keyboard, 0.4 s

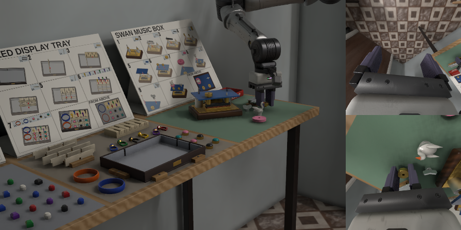R 288 452 1599, 1 100 0, -94 0 -35, 24. L 698 247 1419, 0 100 0, -99 0 14, 94. Base. Camera 479, -1 29 96, 100 3 0

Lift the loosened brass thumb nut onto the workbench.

R> f6 x24
